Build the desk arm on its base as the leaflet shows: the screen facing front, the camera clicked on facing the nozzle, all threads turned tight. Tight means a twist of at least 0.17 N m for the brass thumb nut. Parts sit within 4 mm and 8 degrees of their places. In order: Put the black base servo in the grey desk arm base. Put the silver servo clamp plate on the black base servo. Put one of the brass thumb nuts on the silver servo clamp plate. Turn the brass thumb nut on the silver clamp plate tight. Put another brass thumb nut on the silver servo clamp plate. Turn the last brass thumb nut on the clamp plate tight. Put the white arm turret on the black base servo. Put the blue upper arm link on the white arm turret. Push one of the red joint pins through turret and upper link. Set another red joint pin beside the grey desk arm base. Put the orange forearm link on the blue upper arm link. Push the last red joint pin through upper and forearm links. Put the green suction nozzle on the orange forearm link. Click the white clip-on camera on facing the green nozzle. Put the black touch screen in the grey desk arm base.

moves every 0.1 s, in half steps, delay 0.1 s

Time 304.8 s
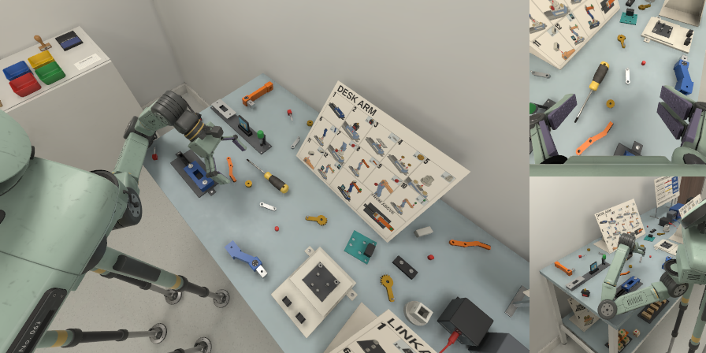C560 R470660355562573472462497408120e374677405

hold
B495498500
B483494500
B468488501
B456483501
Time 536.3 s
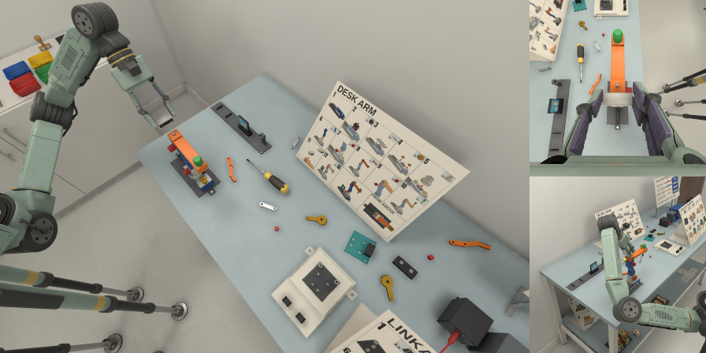C560 R422624374537583458424501434047e331631390

hold
hold
R507500491
R516502482502500500500
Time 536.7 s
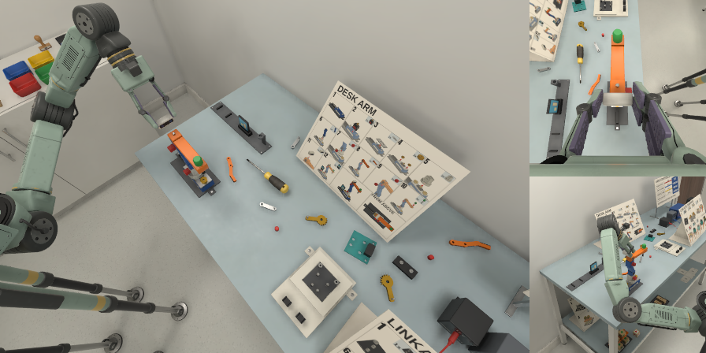C560 R422624374537583457424500434047e331632390

R525502474
R524502472
R517506479
R511510488
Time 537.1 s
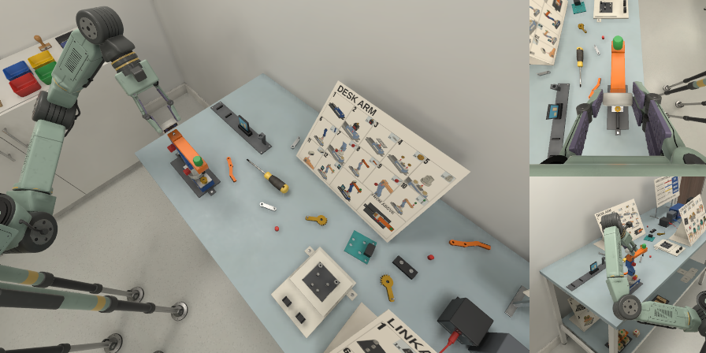C560 R427625369537583458424500435047e334631389

R505508495
hold
hold
hold
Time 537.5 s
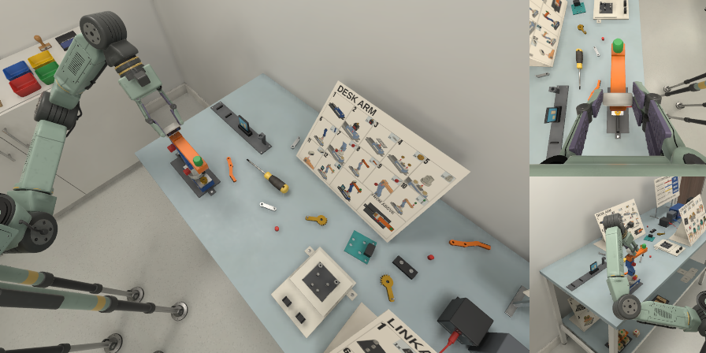C560 R428626368537583458424501434047e334631390

R500504500
R500508500
R498510502
R498512502
R498512502
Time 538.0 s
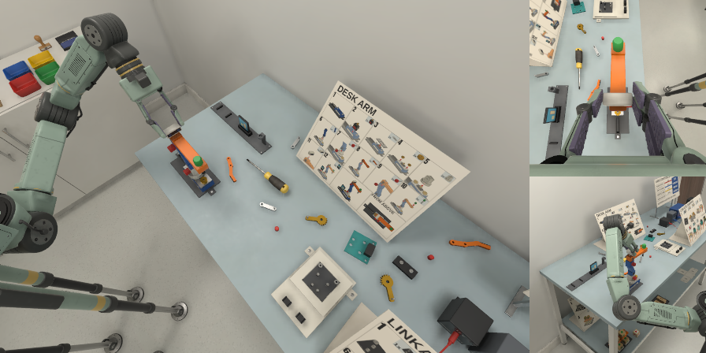C560 R428627368537583458424501434047e334632390

R500512500
R500510500
R500510500
R500510502
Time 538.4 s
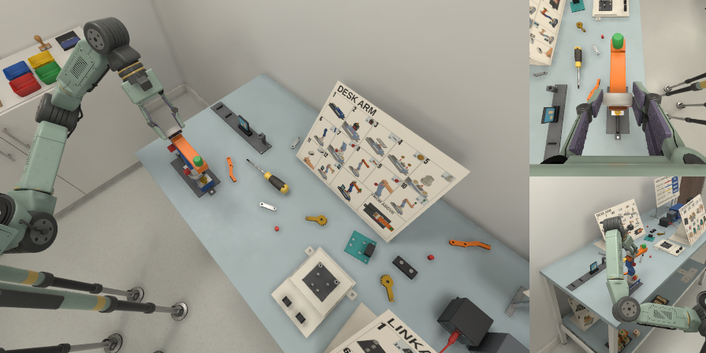C560 R428630368537583458424501435047e333634390

R500510502
R502500500
hold
hold
